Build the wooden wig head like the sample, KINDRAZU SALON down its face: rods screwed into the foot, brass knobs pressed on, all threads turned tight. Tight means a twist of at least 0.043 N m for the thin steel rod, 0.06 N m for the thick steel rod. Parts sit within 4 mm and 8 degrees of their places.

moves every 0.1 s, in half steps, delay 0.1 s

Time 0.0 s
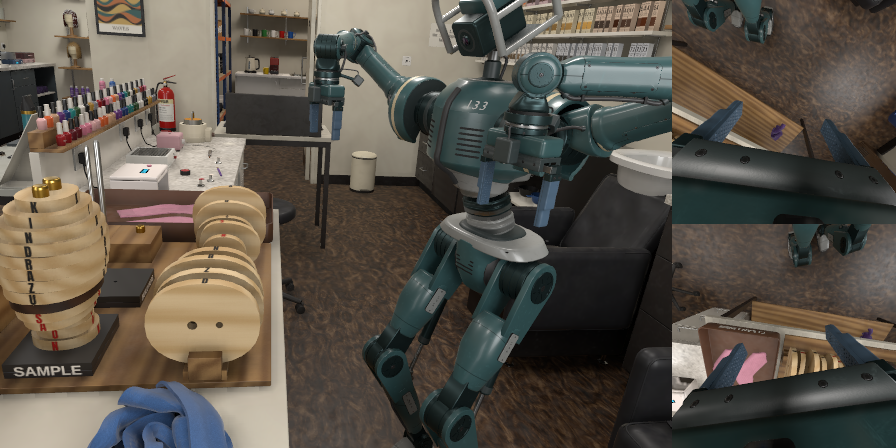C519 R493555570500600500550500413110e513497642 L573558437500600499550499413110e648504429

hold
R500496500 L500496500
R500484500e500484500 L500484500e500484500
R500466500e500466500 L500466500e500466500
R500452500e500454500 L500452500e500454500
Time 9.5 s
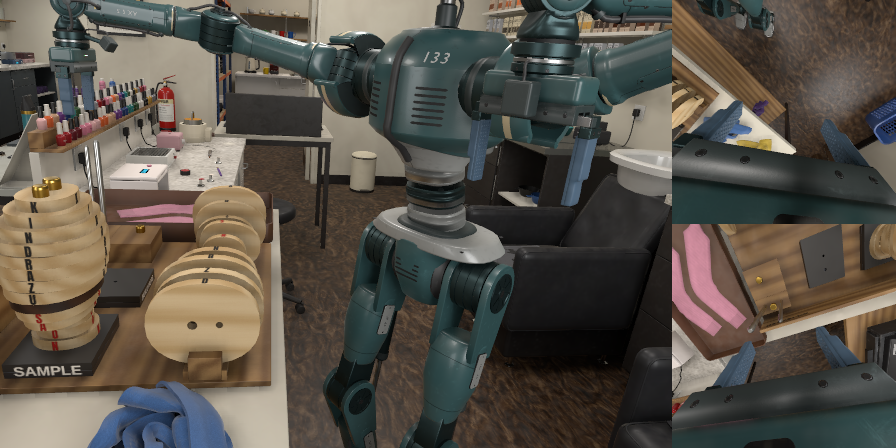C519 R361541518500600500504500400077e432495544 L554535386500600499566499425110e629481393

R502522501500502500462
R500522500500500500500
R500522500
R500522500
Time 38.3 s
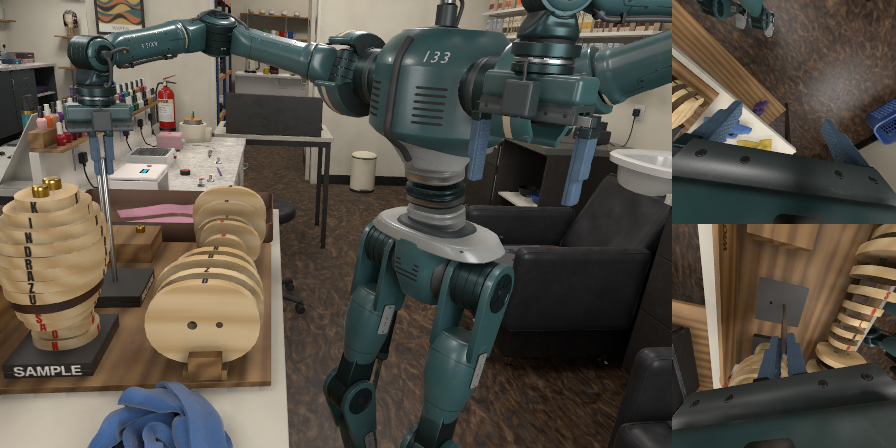C519 R390564478500600501593500536009e431495540 L554535386500600499566499425110e629480393

R500502500500616500500
R500502500500600500500
R500502500500558500500
hold
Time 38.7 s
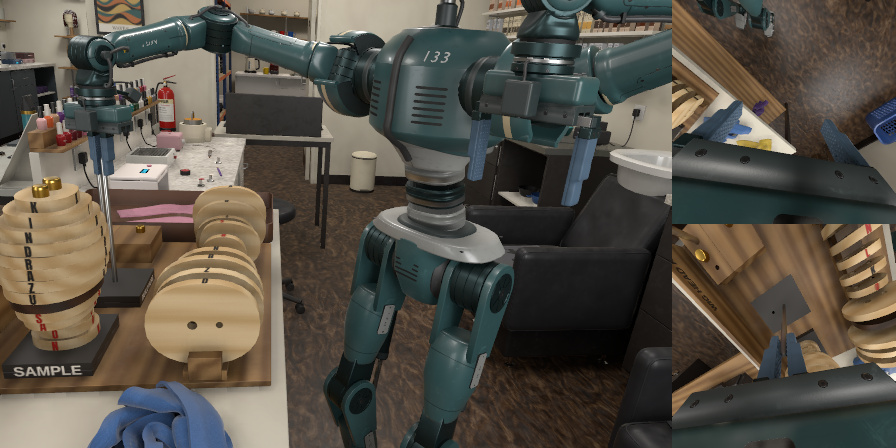C519 R390564478500600501596501472009e431494539 L554535386500600499566499425110e629480393

hold
R500496500500500500517
R499488502
R497460503500492500500
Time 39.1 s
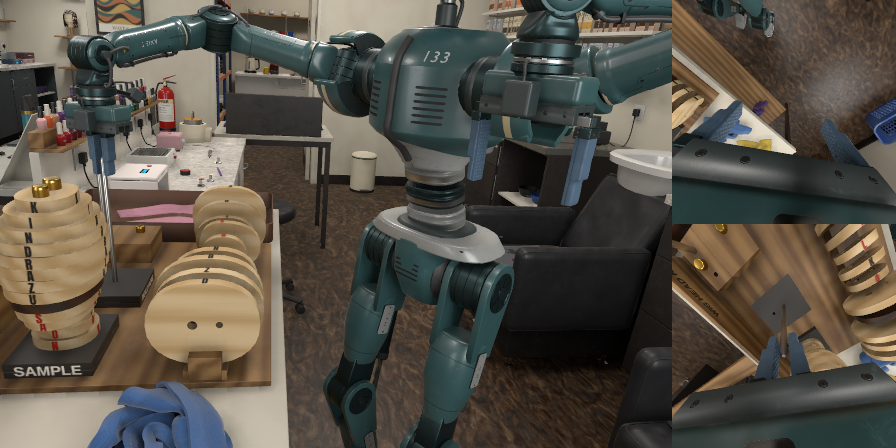C519 R390563478500600501596500471023e431493539 L554535386500600499566499425110e629480393

R495440509500478500514
R490446518500454500500
R485470530500430500500
R480490539502410501500e503502524
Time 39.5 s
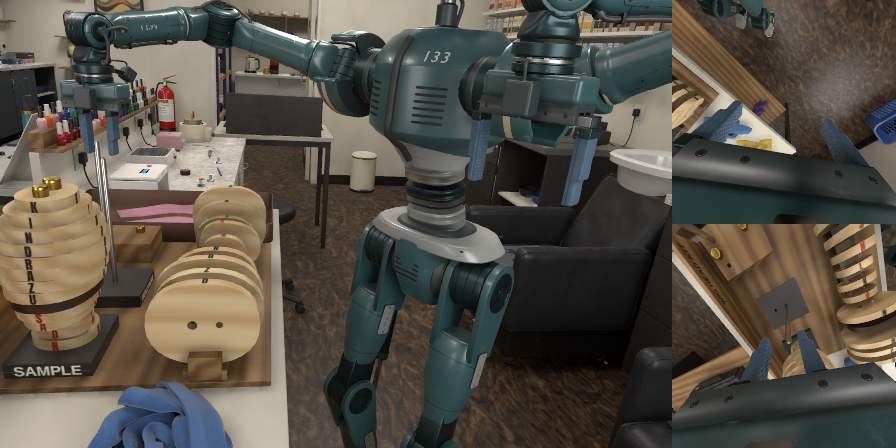C519 R388553482500600501600500501037e432491542 L554535386500600499566499425110e629480393

R475498545502396501500e504506527
R476502547502388501500e502510528
R476502547500386500500e502514528
R477502546500386500500e502512525
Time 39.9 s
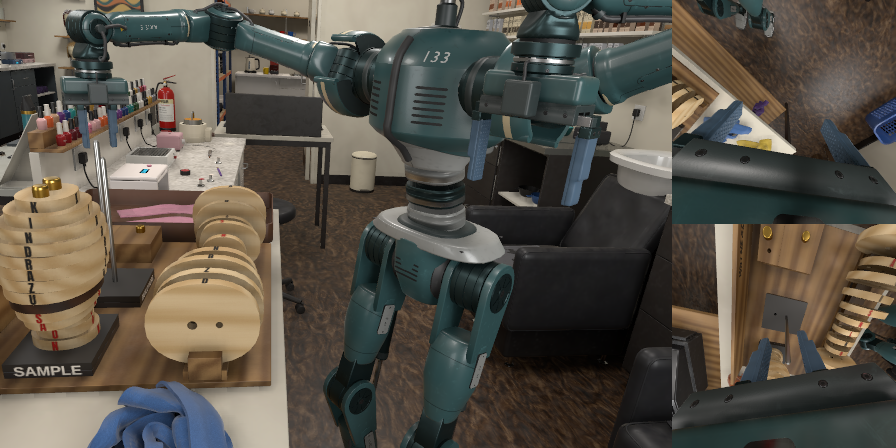C519 R383553491499600501570500571037e433493548 L554535386500600499566499425110e629480393

R477502546502386501500
R476500547502386501500
R476502547502386501500
R477502546502386501500
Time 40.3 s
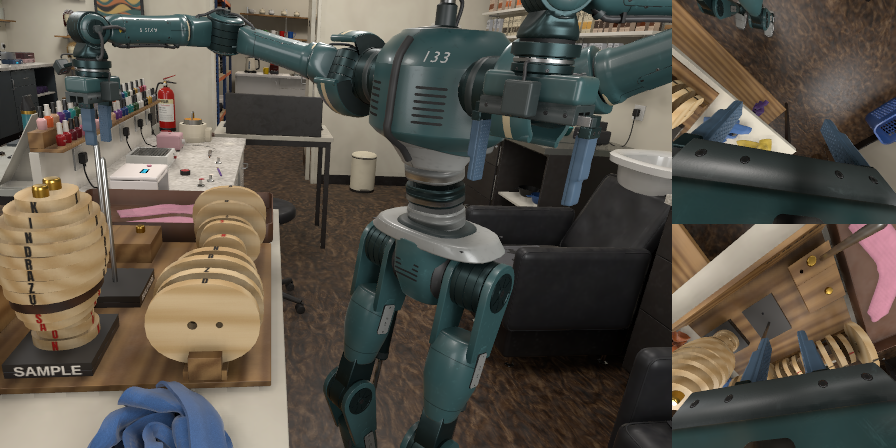C519 R378553501499600501496499600037e433496553 L554535386500600499566499425110e629480393

R477500546502386501500
R477500546502386501500
R476502547500388500500e506506515
R476502547500386500500e504502511
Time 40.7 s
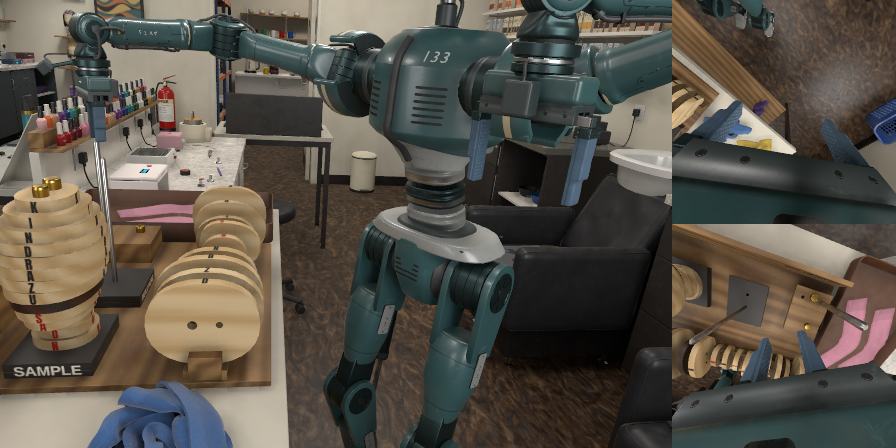C519 R373553511499600500425499566037e434498556 L554535386500600499566499425110e629480393

R477500546502386501500
R478502547502386501500
R477502546502386501500
R476500547502386501500
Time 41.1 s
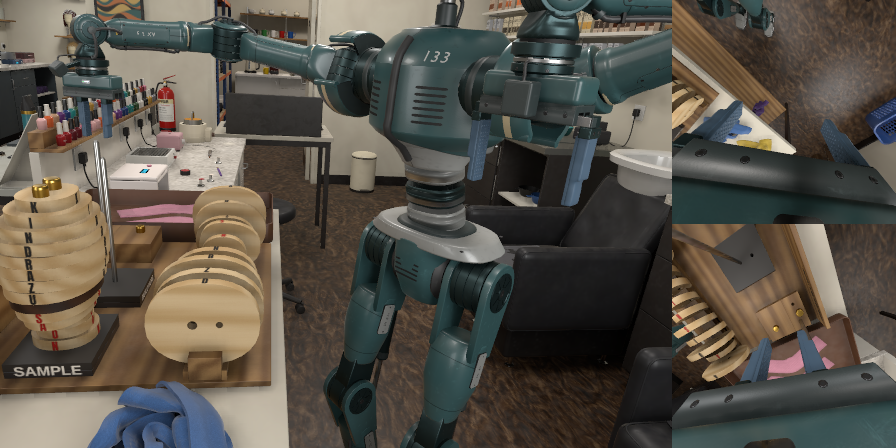C519 R368553521499600500401499490037e434500558 L554535386500600499566499425110e629480393

R476500547502386501500
R476500547502386501500
R477502546502388501500
R479502540502396501500
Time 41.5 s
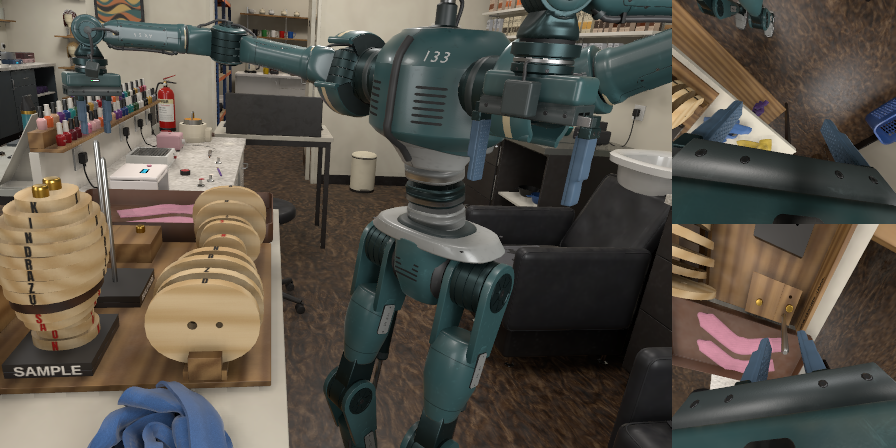C519 R363554531500600500438499421037e434502557 L554535386500600499566499425110e629480393

R482502537503408500500
R488500527503434500500
R491500516502460501500
R496500507500480500500
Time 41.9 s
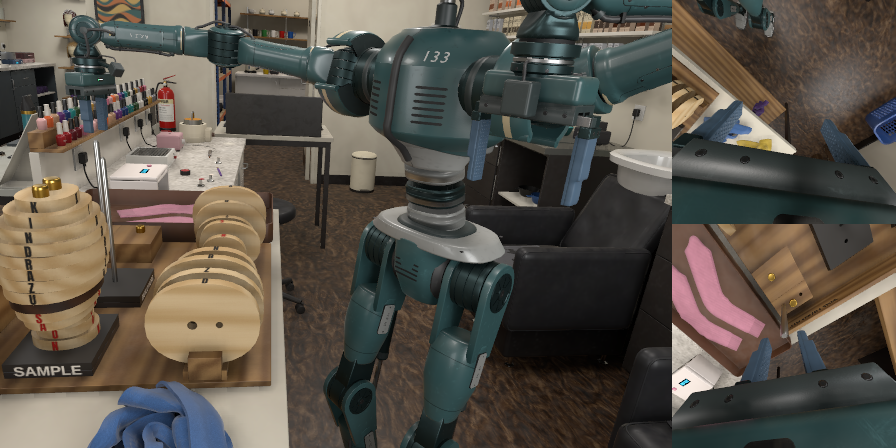C519 R360554536500600500484500401037e433502555 L554535386500600499566499425110e629480393

R497500503500494500500
R500500500e501490498
Re502492501
hold
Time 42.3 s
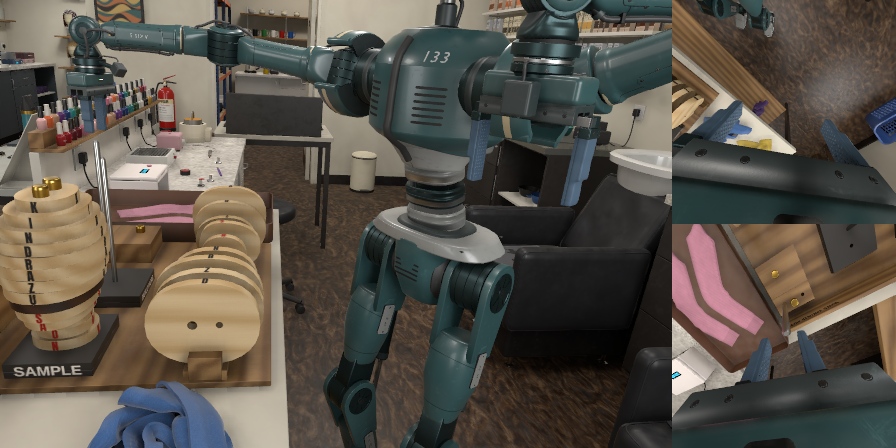C519 R360554537500600500487500401037e433501555 L554535386500600499566499425110e629480393

hold
R500518497
R498536496
R500552497
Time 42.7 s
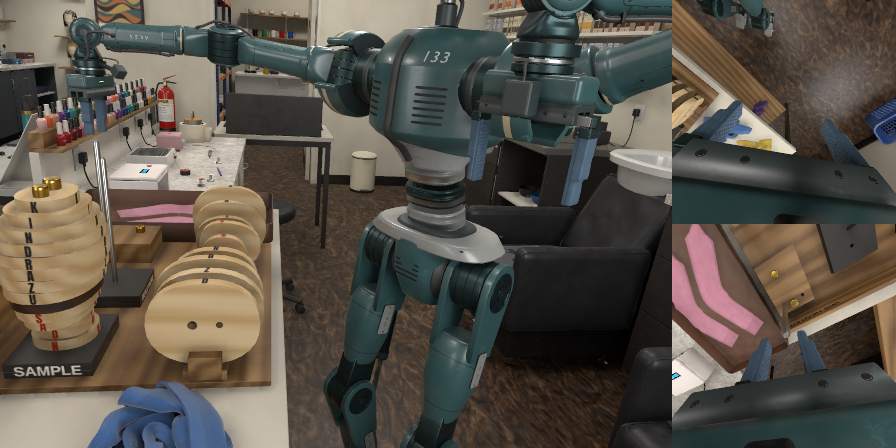C519 R360557536500600500487500401037e433503555 L554535386500600499566499425110e629480393

R500556497
R500548500
R499532502
R500514500
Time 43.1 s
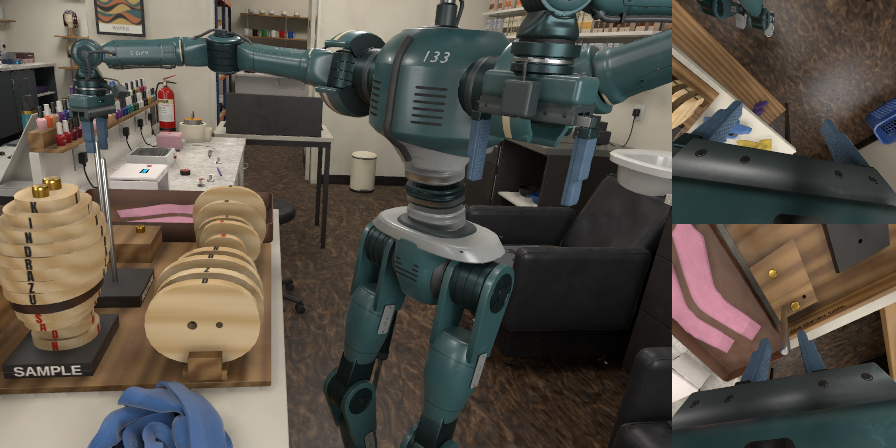C519 R360567536500600500487500401037e432507555 L554535386500600499566499425110e629480393

R500504500
hold
R500500500500500500462
R500500500
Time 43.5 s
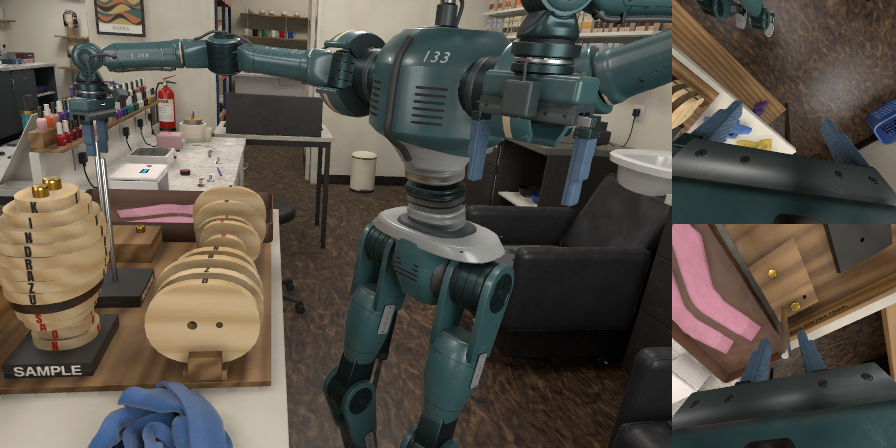C519 R360567536500600500487500401032e432507555 L554535386500600499566499425110e629480393

hold
hold
hold
hold
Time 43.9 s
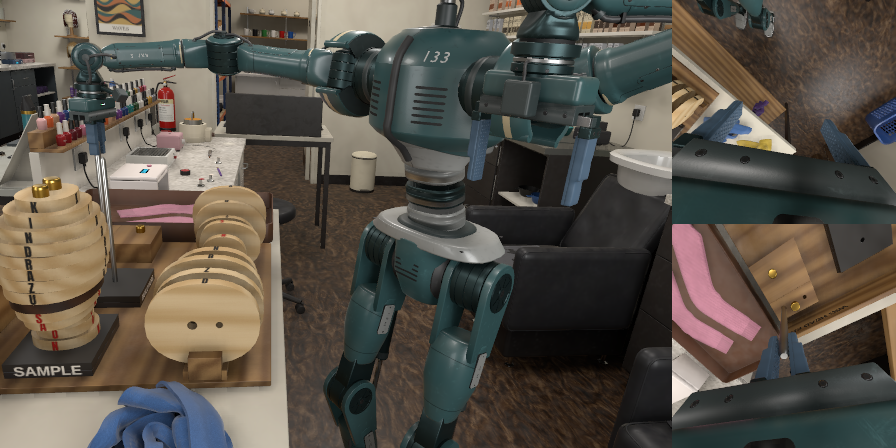C519 R360568536500600500487500401013e432507555 L554535386500600499566499425110e629480393

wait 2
R500486500
R500470500
R500442500
R501422498
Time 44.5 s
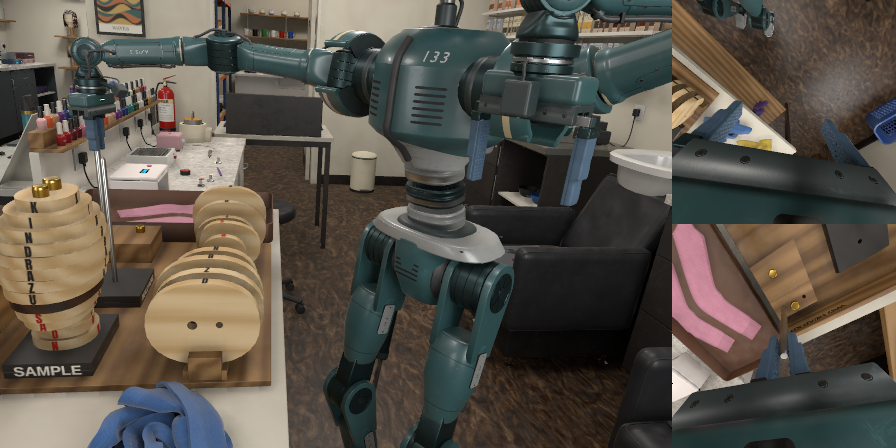C519 R360562536500600500487500401013e433505555 L554535386500600499566499425110e629480393

R503414490
R507422477
R513448453
R517474433
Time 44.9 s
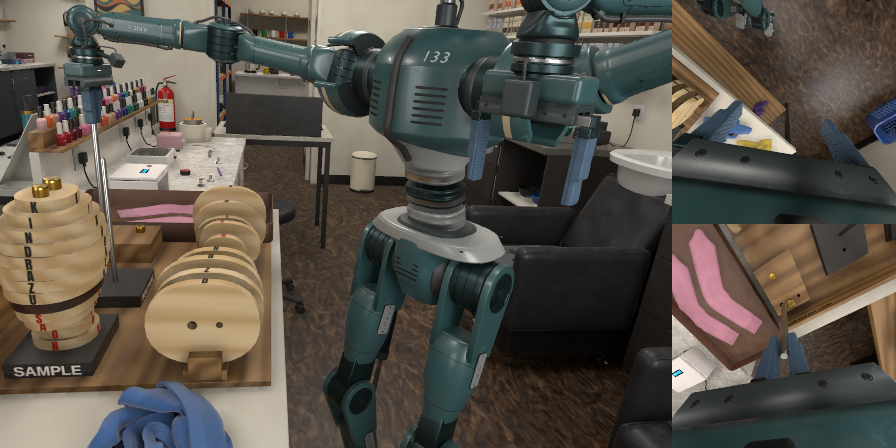C519 R361546531500600500486500401013e433499554 L554535386500600499566499425110e629480393

R523494414
R526502404
R528506398e495490469
R528508395e492488459
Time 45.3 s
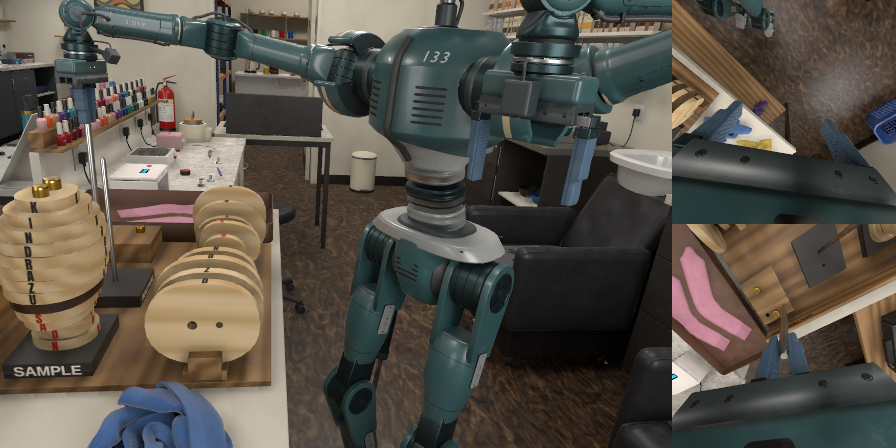C519 R366547512500600501487501401013e432498549 L554535386500600499566499425110e629480393

R528508398
R527510400501500498500
R525516409
R523522417
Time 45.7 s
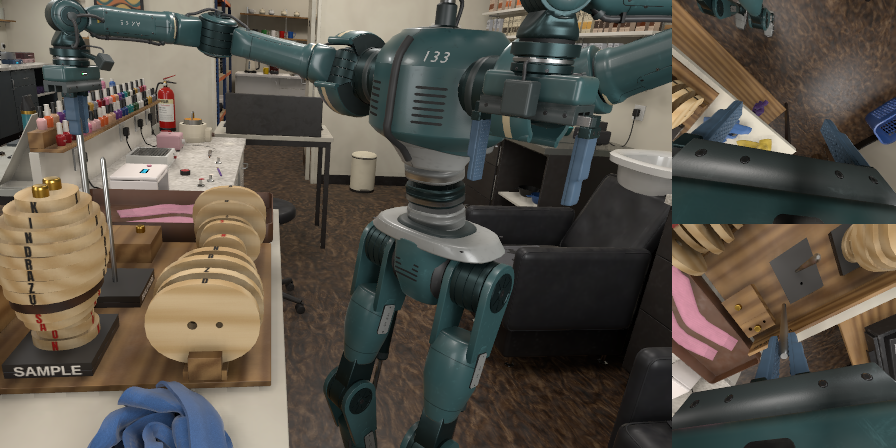C519 R372549492500600502486502401013e430497538 L554535386500600499566499425110e629480393

R519528435
R514532452
R510530467
R508526472
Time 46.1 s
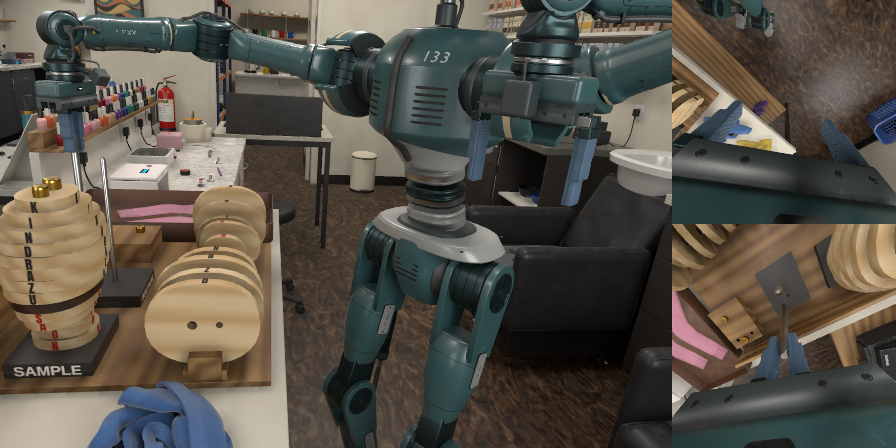C519 R375556480500600501487502401013e430499532 L554535386500600499566499425110e629480393

R506518481
R505512488
hold
hold
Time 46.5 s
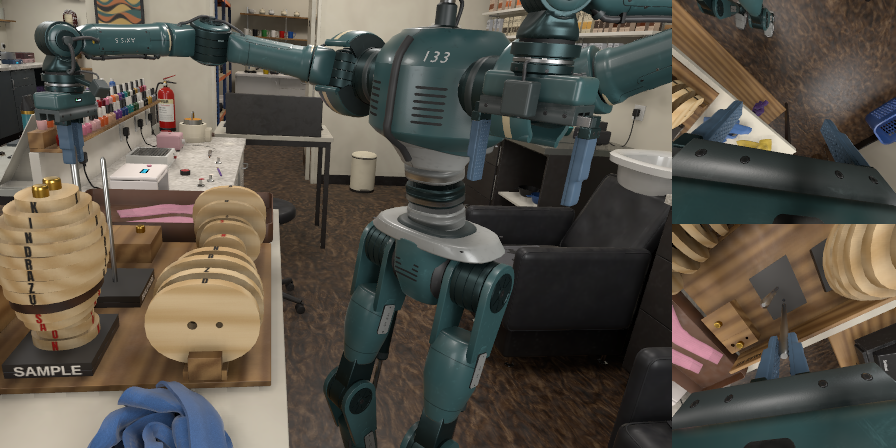C519 R376559478500600501486501401013e430500530 L554535386500600499566499425110e629480393

hold
R501500498
R506500500
R510502498
R511502499
R511504496
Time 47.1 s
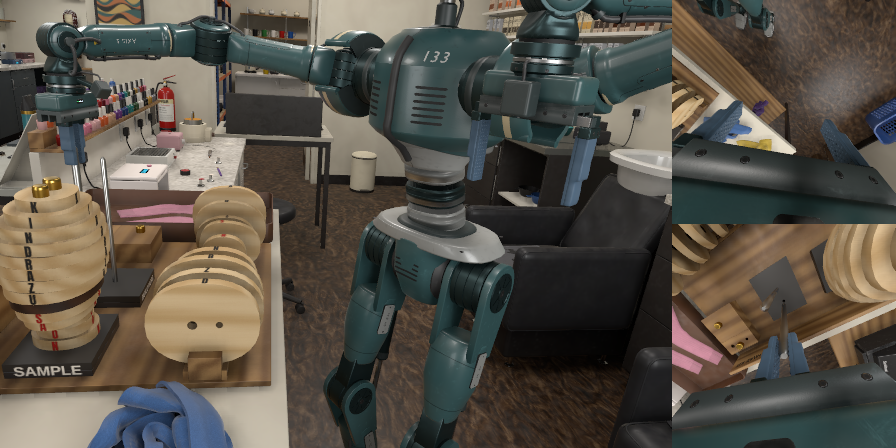C519 R378559477500600501486501401013e430500531 L554535386500600499566499425110e629480393

R510504498
R507504498
R503506500
R500508500
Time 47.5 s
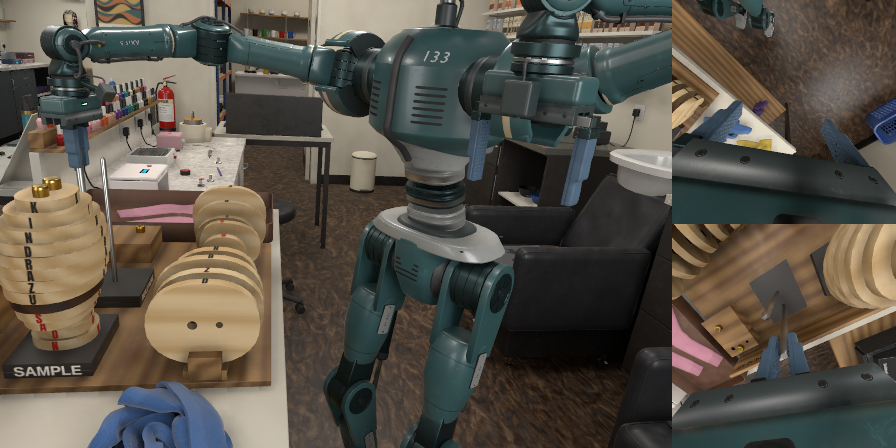C519 R379560477500600501486501401013e429501532 L554535386500600499566499425110e629480393

R500508500
R500506500
R502506501
R502506501
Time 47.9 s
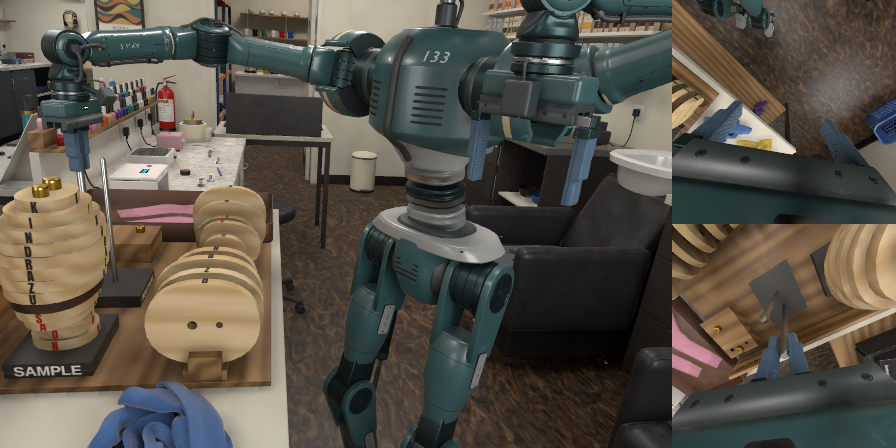C519 R379562477500600501486501401013e429501532 L554535386500600499566499425110e629480393

hold
hold
hold
hold
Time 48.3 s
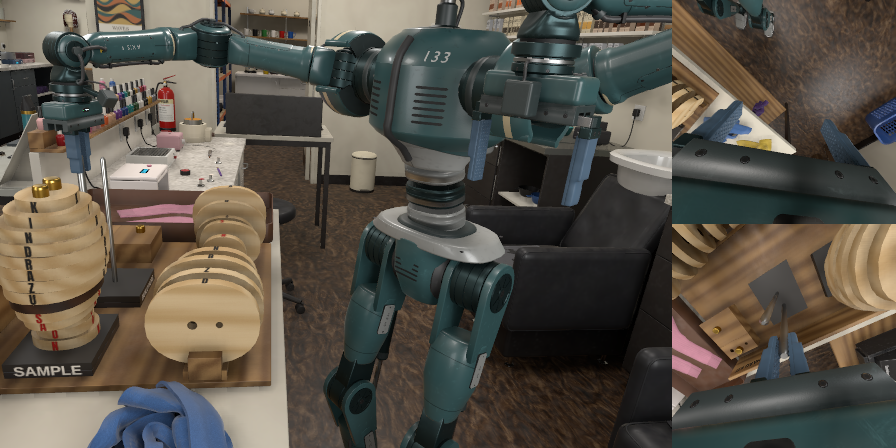C519 R380563477500600501487501401013e429502532 L554535386500600499566499425110e629480393

R499500502500546500500
R499500502500592500500e501492498
R499500502500614500500
R499502502500616500500
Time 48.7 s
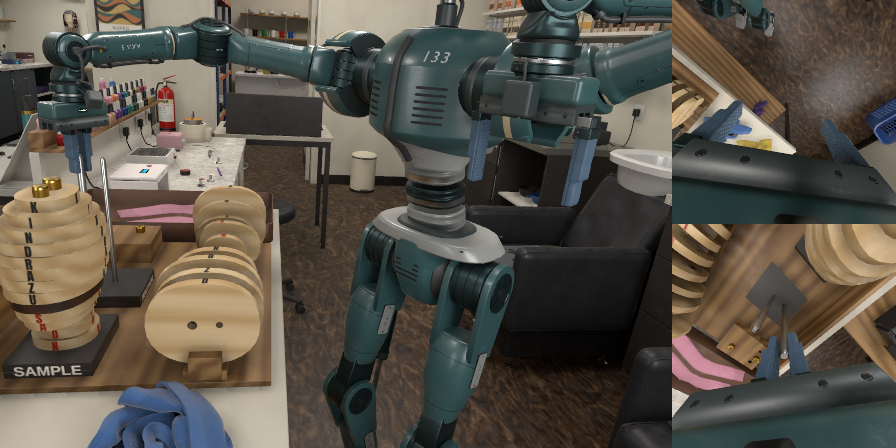C519 R380563477500600501439501421013e430501532 L554535386500600499566499425110e629480393

R500502503500616500500
R500502503500616500500
R500502503500614500500e501490498
R502502501500614500500
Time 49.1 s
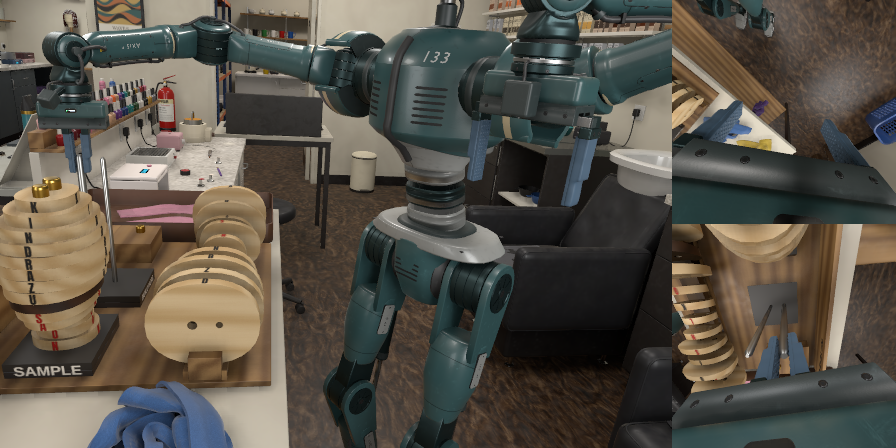C519 R380563477500600501400500492013e430499532 L554535386500600499566499425110e629480393

R502502501500616500500
R502502501500616500500
R502502501500616500500
R502502501500616500500
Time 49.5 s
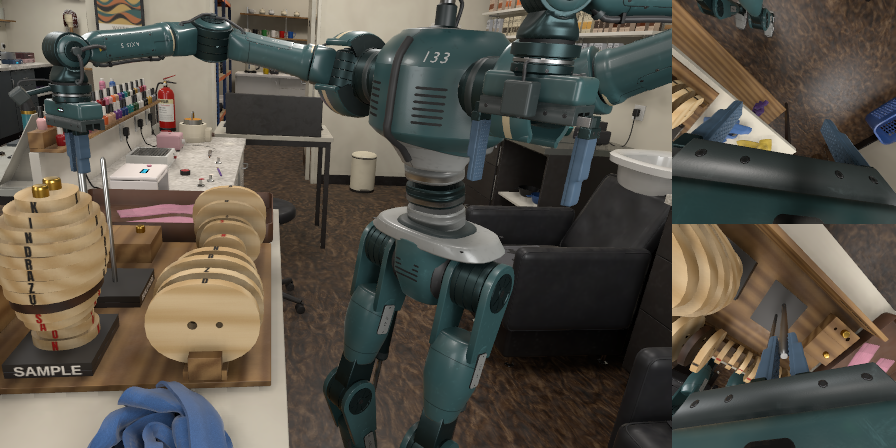C519 R379563477500600501427499568013e430498531 L554535386500600499566499425110e629480393

R503502503500616500500e501488498
R504502501500616500500
R503502500500614500500
R503502500500616500500
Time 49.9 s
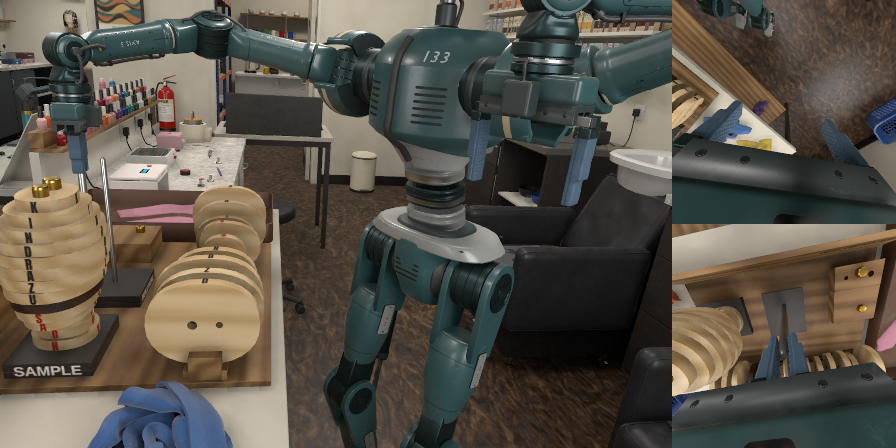C519 R379563477500600501501499600013e430497531 L554535386500600499566499425110e629480393

R503502500500616500500e499504502
R503502500500616500500
R503502500500616500500
R503502500500614500500
